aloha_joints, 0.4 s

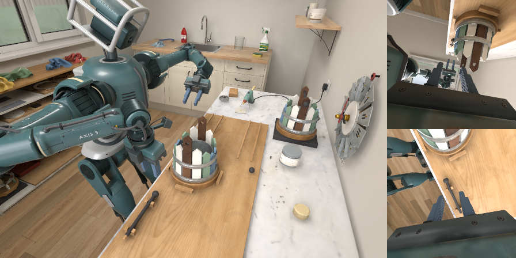R joints 123 77 -110 126 109 -87 -30, 343 -281 1046, 1 18 -98, 98 -20 -3, 35. L joints 113 77 -110 134 143 -42 123, 315 105 1103, 0 -88 -47, 100 0 -1, 40. Torso joints 402. Base. Camera 637 -705 1501, -30 80 -53, 93 36 2
[1.972, 1.347, -1.912, 2.344, 2.504, -0.732, 2.154, 0.36, 2.138, 1.346, -1.925, 2.195, 1.904, -1.521, -0.529, 0.32, 0.402, 0.000, 0.000, 0.000]

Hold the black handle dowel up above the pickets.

[1.971, 1.347, -1.913, 2.344, 2.503, -0.732, 2.154, 0.36, 1.932, 1.586, -2.025, 2.170, 1.726, -1.360, -0.995, 0.32, 0.402, 0.000, 0.000, 0.000]
